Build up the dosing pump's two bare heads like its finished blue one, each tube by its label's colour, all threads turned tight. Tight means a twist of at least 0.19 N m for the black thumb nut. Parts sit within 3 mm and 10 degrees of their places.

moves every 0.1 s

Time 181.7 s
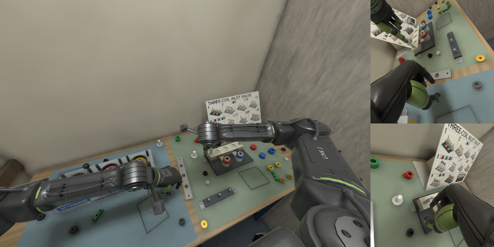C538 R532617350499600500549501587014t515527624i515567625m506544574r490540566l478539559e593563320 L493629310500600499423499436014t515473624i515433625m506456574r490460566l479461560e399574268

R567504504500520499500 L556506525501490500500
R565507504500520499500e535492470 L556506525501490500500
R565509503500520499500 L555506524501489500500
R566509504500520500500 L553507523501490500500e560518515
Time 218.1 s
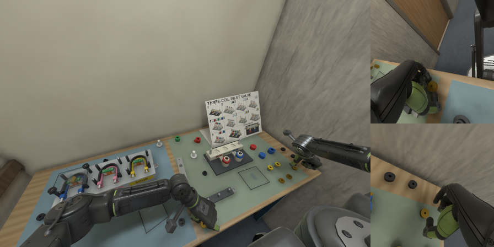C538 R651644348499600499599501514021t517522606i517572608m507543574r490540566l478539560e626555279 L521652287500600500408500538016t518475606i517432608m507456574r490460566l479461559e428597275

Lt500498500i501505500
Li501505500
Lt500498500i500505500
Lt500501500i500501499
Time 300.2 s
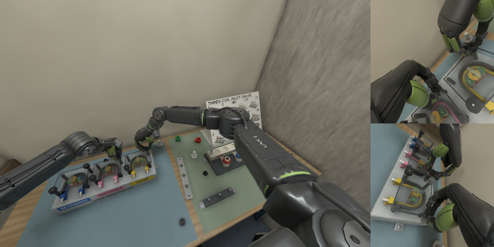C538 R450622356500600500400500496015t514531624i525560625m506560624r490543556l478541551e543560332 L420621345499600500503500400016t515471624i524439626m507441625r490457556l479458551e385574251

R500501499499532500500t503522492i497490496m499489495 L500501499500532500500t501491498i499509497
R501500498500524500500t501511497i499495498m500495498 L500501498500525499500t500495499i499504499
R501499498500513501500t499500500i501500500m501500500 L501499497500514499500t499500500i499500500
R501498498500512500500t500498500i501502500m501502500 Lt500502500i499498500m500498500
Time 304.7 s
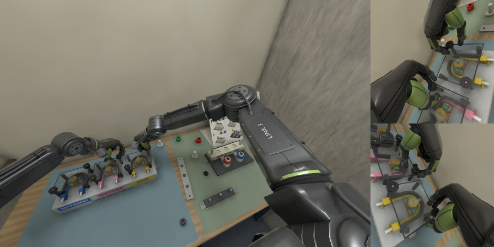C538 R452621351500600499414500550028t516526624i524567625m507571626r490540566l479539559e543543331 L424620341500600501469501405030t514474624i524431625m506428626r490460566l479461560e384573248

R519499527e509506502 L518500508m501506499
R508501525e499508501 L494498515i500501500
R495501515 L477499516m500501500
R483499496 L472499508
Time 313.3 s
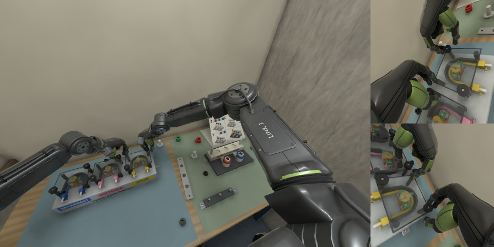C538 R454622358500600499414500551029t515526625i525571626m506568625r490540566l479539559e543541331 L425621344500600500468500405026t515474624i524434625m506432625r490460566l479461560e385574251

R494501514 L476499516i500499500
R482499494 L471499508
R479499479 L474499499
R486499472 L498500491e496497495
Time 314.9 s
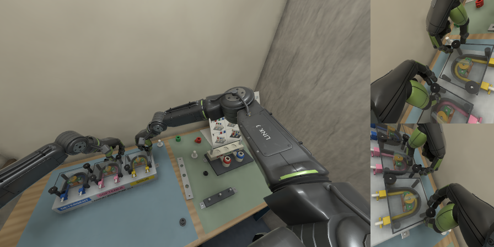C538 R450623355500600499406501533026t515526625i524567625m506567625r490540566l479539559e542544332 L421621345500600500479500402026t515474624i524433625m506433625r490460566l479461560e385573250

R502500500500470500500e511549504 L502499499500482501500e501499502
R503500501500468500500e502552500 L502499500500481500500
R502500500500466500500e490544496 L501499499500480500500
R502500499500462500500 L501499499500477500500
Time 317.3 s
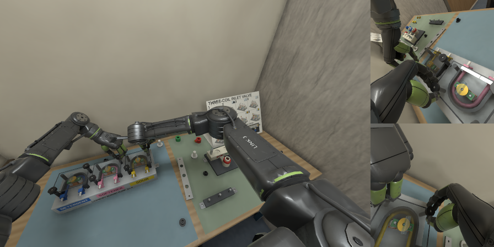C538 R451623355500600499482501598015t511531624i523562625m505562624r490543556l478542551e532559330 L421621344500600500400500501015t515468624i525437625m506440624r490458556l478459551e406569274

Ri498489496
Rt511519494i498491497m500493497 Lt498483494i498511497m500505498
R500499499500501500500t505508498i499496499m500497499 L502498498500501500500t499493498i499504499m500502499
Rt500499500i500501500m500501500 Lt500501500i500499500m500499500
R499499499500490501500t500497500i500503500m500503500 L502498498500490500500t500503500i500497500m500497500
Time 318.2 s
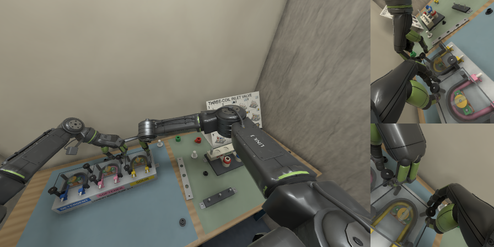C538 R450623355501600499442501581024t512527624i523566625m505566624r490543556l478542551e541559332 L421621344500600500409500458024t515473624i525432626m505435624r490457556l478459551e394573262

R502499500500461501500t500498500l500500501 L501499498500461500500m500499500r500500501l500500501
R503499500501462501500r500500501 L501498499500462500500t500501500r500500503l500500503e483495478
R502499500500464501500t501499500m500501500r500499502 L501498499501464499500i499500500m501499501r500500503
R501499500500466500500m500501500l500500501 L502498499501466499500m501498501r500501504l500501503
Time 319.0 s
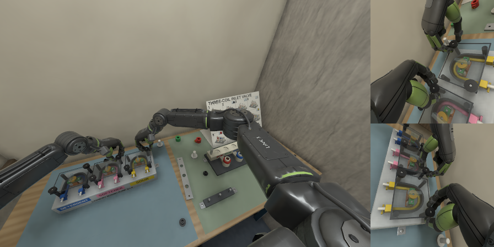C538 R450623355499600499401499511020t514528625i523563625m506563625r490540566l478539559e546562332 L421621344500600500471500404020t515471624i524437626m506436626r490460565l479461559e385573250

R501500499501525499500t502518495i499493498m499492497r500500498l501501498 L500498499500525500500t502481494i499509497m500508496r500500498l500500499
R501500498500532499500t504527490i498489496m499488494r500500497e500499500 L501499499500532500500t503469487i497515494m499514493r500500497l500500497
R501500498500536500500l501500497e499519498 L501499500500536500500r500500497l501500497
R501500499500541500500t508526490i498489496m500488495r500500497l501500498e492530496 L502498500500541500500t500478492i498514495m500509496r500500497
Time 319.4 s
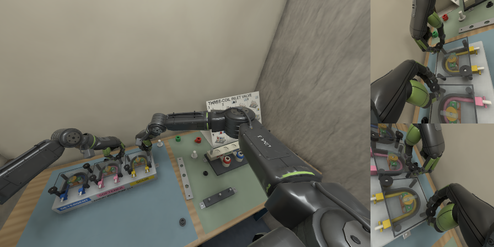C538 R451623355500600499414500552015t509531623i524561625m506562625r490540563l479539557e547562332 L421622344500600500433500426015t518468624i523436626m505439624r490460563l479461557e388574254

R501499500500545500500t511528489i498488496m499486494r500500497l500500498 L502498499500544500500t498482494i499513496m501506498r500500497l501499498
R501499500500544500500t513529488i498488495m499485493l500500498 L503498499500544500500t496480493i498514495r500500497l500500498
R501499500500541500500t515526490i498490496r500501497l500500498 L503498498500541500500t494479492m500505498r500500497l500500498
R502499500500538500500t517523492i498493497m499487494l500501498 L503498497500538501500t492479492i498515495r500499497l500500498
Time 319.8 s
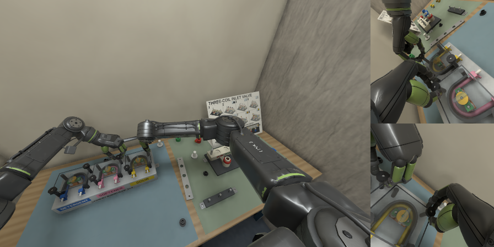C538 R451623355499600499460501592012t505533622i524559624m506560624r490540560l479539554e539568330 L421622345501600500402501478013t522467624i523436626m505442624r490460560l479460554e399572267

R501498498500525500500t518521493m500492496r500501497l500501498 L503498496500526501500t490480492i498514495m501503498l500499498
R500498498500511499500t519519494i497493498m500493498l500501498 Lt489481493m501502499r500499498l500499498
Rt519518494i497491497m500494498r500501498l500501498 Lt488482493i498513495m501501499r499499498
Rt517518494m500498499 Lt487482493l500499499
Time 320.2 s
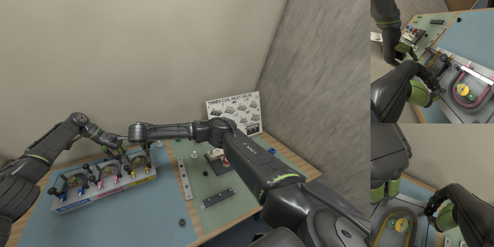C538 R451623355500600499482501598012t508533623i523562625m506557623r490541557l478541552e533569328 L420621344500600500400500500013t522468624i523437625m505443623r490459557l479459552e406570273

Rt513515496i499492497m500499499 Lt489484494i499510496m501500499
Rt506506499i499497499m500499500 Lt495493498i499504499m501500500
Rt500499500i500501500m500501500r500499501l500500501 L502497497500502500500t501500500i500499500m500499500r501500501l500501501
R497497497t500497500i500503500m500502500 L502496496t500502500i500497500m500497500
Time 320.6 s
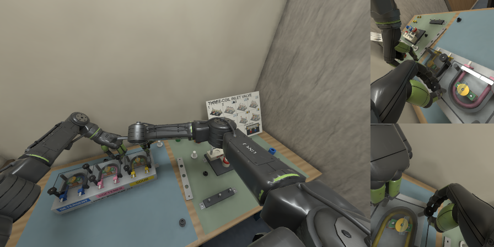C538 R451623355500600499482501598014t507531623i523562625m506558623r490542557l478541551e533569328 L421621344500600500400500501015t523469624i523436625m505443623r490458556l478459551e406570274

Rt501496500i500505500m500505500 L502496496t499504500i500496500m500495500
R499497497t505493501i500508501m500510501r500500502l500500501 Lt495506500i500494500m500490501r500501502l501501502
R500497498t506493501i500505500m500511501l501498505 L500497497t494506500m501490501r500503503l501501504
R505487496t505496501r500500504 L500487493t494504500m501493501r499501506l500501503
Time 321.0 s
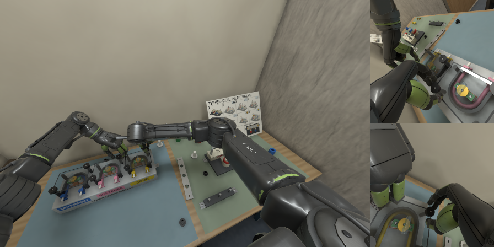C538 R450622355500600499482501598030t511524624i523570625m506569624r490541559l478541554e533569329 L421620344501600500400501502030t519476624i524430625m505432624r491460559l479460554e406570274

R511474491t503497501i500503500m500504501r500500504l500500503 L499474486t496504500i500497500m501495501r499500504
R522470483t502490501i500511501m500509501l500500502 L497470472t498510500i500490500m500490501r500500503l500500502e468494476
R532472474t501491500r500500502l501499502e528487507 L496472458r500500502e460495462
R537477470r500500502l501499502e530490505 L496476452m500494500r500500502
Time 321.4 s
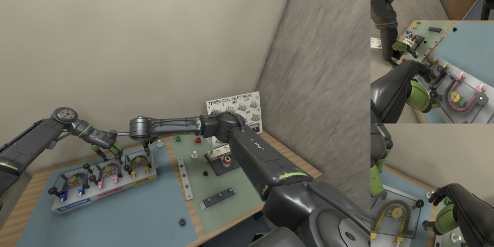C538 R457613350500600499482501598044t514517625i523577626m506577625r490541563l478540557e541564331 L420611336500600500400500502044t515483624i524423625m506423625r490461563l478461557e393568262

R537478470r500500502e529492503 L496478453l501500502
R530483476t501499500r500500502l500500501e524494502 L496483463r500499502
R517491488e512495501 L498491481l500500502
L500498494l500500501
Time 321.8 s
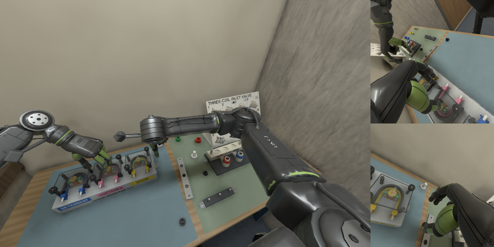C538 R471604340500600500482500598052t515513624i523580626m506580625r490541565l479539559e551561333 L418603319500600501400500502052t515487624i524420625m506420625r490460566l479461559e383567250

hold
hold
hold
hold
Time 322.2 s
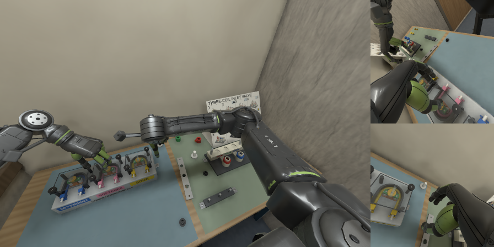C538 R471604340500600499482501598052t515513624i523580626m506580625r490541566l479539560e551560332 L418603319500600500400500502052t515487624i524420625m506420625r490459566l479461559e383567249

hold
R501499498
L501499499
hold
hold
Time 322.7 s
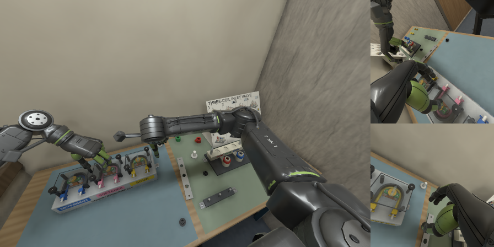C538 R471604340500600499482501598052t515513624i523580626m506580625r490541566l479539560e551560333 L418603319500600500400500502052t515487624i524420625m506420625r490459566l479461559e383567249

Li500499500
Lt500504501i499494501m500508497
Lt500513501i496485501m499526483
Lt500520500i495479500m499534464
Lt500520498i494483498m500524458
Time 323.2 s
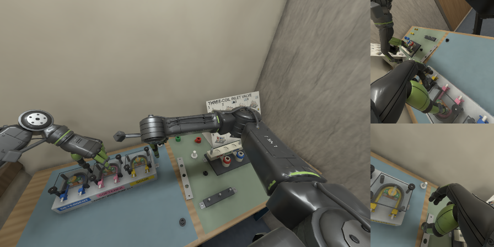C538 R471604340500600499482501598052t515513624i523580626m506580625r490541566l479539560e551560333 L418603319500600500400500502062t515504625i519401626m505452597r490459566l479461559e383567249

Li495490498m501510470
hold
Lm501500495
hold
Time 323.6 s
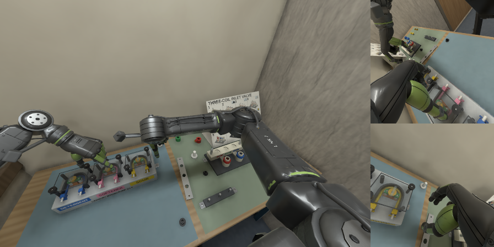C538 R471604340500600499482501598052t515513624i523580626m506580625r490541566l479539560e551560333 L418603319500600500400500502071t515512623i515396624m506456575r490459566l479461559e383567249

L502500498501499500500t500491501i500509501
L503503496503498501500t500489501i500512501
L504506493506496501500t500486501i500510500
L505508490508495502500t500488500i500505498
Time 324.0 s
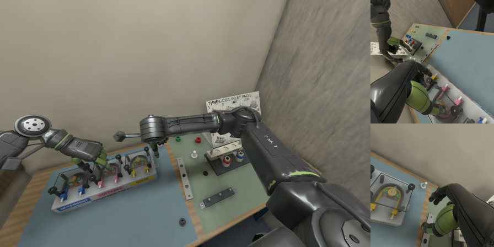C538 R471604340500600499482501598052t515513624i523580626m506580625r490541566l479539560e551560332 L419605317499600506400499497051t515498625i515410626m506456575r490459566l479461559e381568245

L505510489509494502500t500488500i500508499
L505511489510493502500t500488500i500512500
L505513490511493502500t500497500i500505500m500500499
L505514491512493502500t501485499i501515499m500500497r500500498l500500499
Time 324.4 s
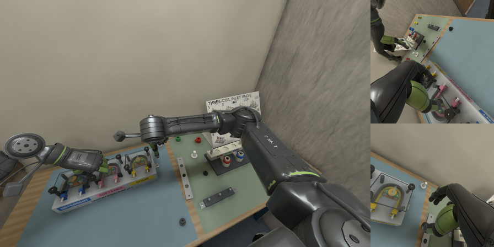C538 R471604340500600499482501598052t515513624i523580626m506580625r490541566l479539560e551560333 L420611314494598521401497487035t515487625i515419625m506456574r490459566l479461559e377571234

L504514492513492502500t500498500i500504500m500501500r500501500l501500500
L504513493514491502500t499498500m500500501
L503514495514491502500t499503500r500500501l500500501
L503514497513492502500
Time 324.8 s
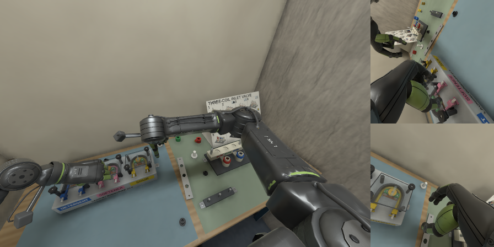C538 R471604340500600499482501598052t515513624i523580626m506580625r490541566l479539560e551561333 L421617312487591539404497473029t515483624i515423625m506456574r490460566l479461560e375573221

L502513498512492503500
L502512500512493503500
L501511501511494502500
L501510502507496501500
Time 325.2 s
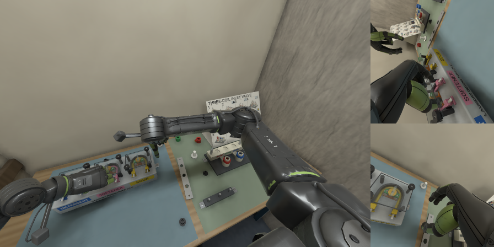C538 R471604340500600499482501598052t515513624i523580626m506580625r490541566l479539560e551561333 L420622313479583551407499463029t515484624i515423625m506456574r490460566l478461560e375575214

L500508503504498500500
L500506504502499500500
L500504503
L501502501
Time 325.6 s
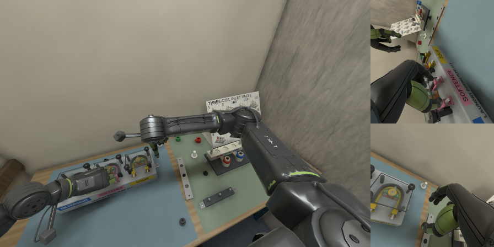C538 R471604340500600499482501598052t515513624i523580626m506580625r490541566l479539560e551561333 L420625315478582553408500462029t515484624i515423625m506456574r490460566l478461560e375577214

hold
hold
L499503502
L497507506
L498507506
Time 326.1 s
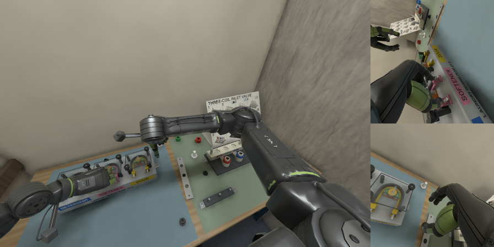C538 R471604340500600499482501598052t515513624i523580626m506580625r490541566l479539560e551561333 L419627316478582553408500462029t515484624i515423625m506456574r490460566l478461560e375578215

L500504504
L500503502500499501500
L500503501i499499500
L501504500
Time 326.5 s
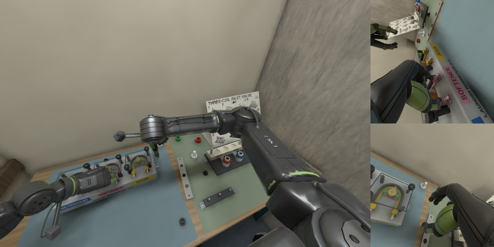C538 R471604340500600499482501598052t515513624i523580626m506580625r490541566l479539560e551561333 L419628318478582553408500461029t514484624i515423625m506456574r490460566l478461560e376578216

L500505500t501500500
L500505500
Li501499500
Lt503500501
Li502499501
L500504499
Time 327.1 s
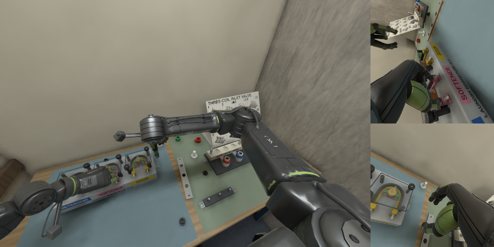C538 R471604340500600499482501598052t515513624i523580626m506580625r490541566l479539560e550561333 L418628318477581554408500461029t514484625i515423625m506456574r490460566l478461560e376579217

L501500498t504500500
R501499500 L501496497
L503491495i501500500
L505486491
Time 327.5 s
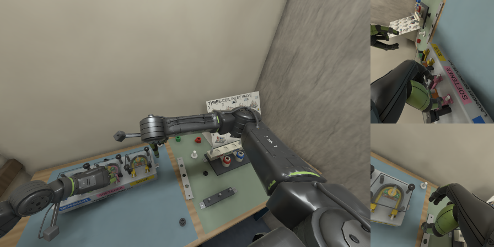C538 R471605340500600499482501598052t515513624i523580626m506580625r490541566l479539560e551561333 L419626316477582553408500461030t517484625i516422626m506456574r490460566l478461560e376578215

L506482487t499500500
L507479485t498500500i499500500
L508477484
L508476484
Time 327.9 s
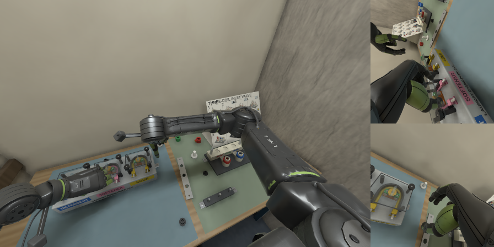C538 R471604340500600499482501598052t515513624i523580626m506580625r490541566l479539560e551561333 L422617310477582553408500461030t515484625i515422626m506456574r490460566l478461560e374574211

L507477486
L506479488
L505483491
L503489494
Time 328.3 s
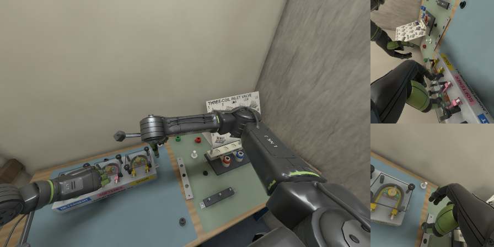C538 R471604340500600499482501598052t515513624i523580626m506580625r490541566l479539560e551561333 L423609306477582553408500461030t515484625i515422626m506456574r490460566l478461560e374570208

L503494497
hold
hold
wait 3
L501500500
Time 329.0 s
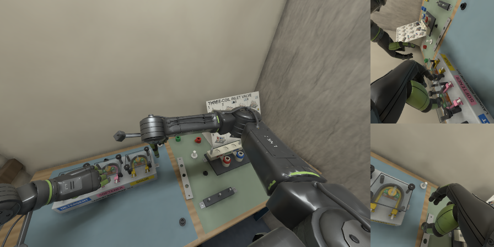C538 R471604340500600499482501598052t515513624i523580626m506580625r490541566l479539560e551561333 L424609305477582553408500461030t515484625i515422626m506456574r490460566l478461560e373569207

hold
hold
L502499500
hold
hold
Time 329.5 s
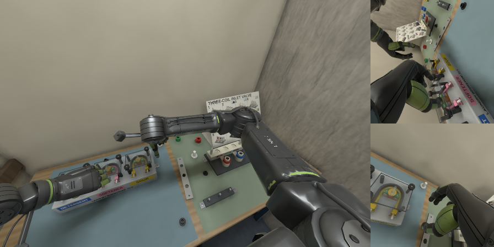C538 R471604340500600499482501598052t515513624i523580626m506580625r490541566l479539560e551561333 L424609306477582553408500461030t515484625i515422626m506456574r490460566l478461560e374570208

hold
hold
hold
hold
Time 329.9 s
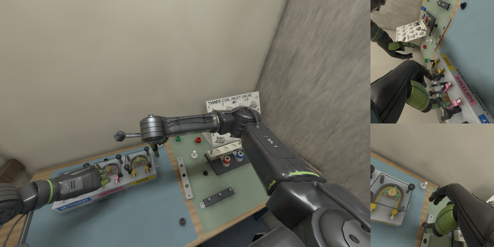C538 R471604340500600499482501598052t515513624i523580626m506580625r490541566l479539560e551561333 L424609306477582553408500461030t515484625i515422626m506456574r490460566l478461560e373570208

hold
hold
hold
hold
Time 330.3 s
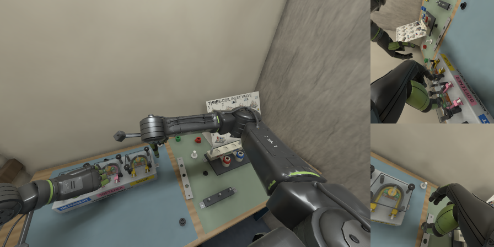C538 R471604340500600499482501598052t515513624i523580626m506580625r490541566l479539560e551561333 L424609306477582553408500461030t515484625i515422626m506456574r490460566l478461560e373570208

done
